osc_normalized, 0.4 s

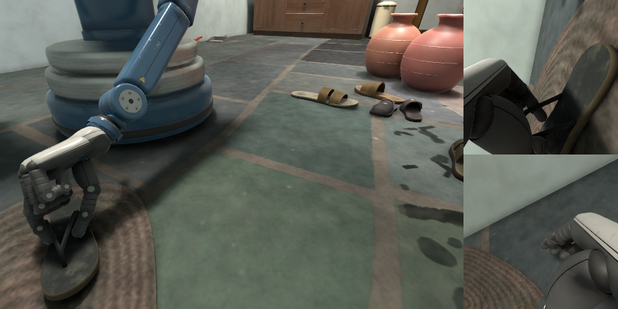R 453 -427 198, 77 32 -55, 17 -93 -32, 136, tips 21 -16 175, 30 149 177, 6 149 178, -18 150 173, -40 147 146. L 649 -223 48, 65 -12 -75, -8 97 -22, 11, tips 20 -43 175, 22 -87 177, 9 -64 88, -14 -61 79, -31 -60 72. Camera 1064 -73 398, -77 37 -52, 43 90 -1

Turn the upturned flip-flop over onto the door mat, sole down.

[0.000, 0.000, 0.000, 0.000, 0.000, 0.000, -1.00, 0.000, 0.000, 0.000, 0.000, 0.000, 0.000, 0.000, 0.000, 0.000, 0.000, 0.000, 0.000, 0.000, 0.000, 0.000, -0.005, 0.014, -0.011, 0.000, 0.000, 0.000, 0.80, -0.016, 0.042, 0.005, -0.007, -0.052, 0.006, 0.000, 0.000, 0.000, 0.007, 0.002, 0.002, -0.010, 0.000, 0.000]
